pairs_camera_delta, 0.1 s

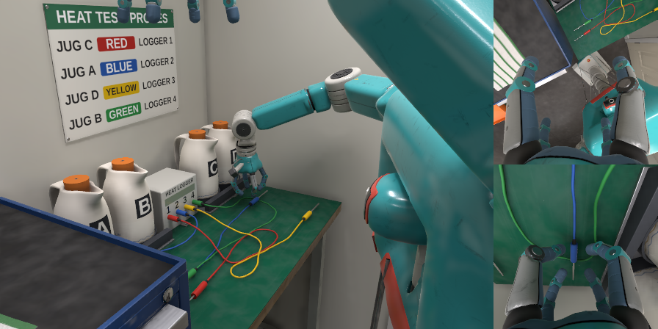R 11 76 1192, 8 88 47, -31 -43 85, 44, tips 0 -29 123, 29 0 123, 0 29 123, -29 0 123. L -89 -191 495, 0 94 34, 19 -34 92, 126, tips 0 73 123, 73 0 123, 0 -73 123, -73 0 123. Base. Camera 532, 0 -94 -34

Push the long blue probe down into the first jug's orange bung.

R: position x=+1 y=+5 z=+1 rotation rx=+0.0 ry=+0.1 rz=+0.3 grip=-8 thumb thumb_x=+0 thumb_y=+5 thumb_z=+0 index index_x=-5 index_y=+0 index_z=+0 middle middle_x=+0 middle_y=-5 middle_z=+0 ring ring_x=+5 ring_y=+0 ring_z=+0 | L: position x=+0 y=+0 z=+0
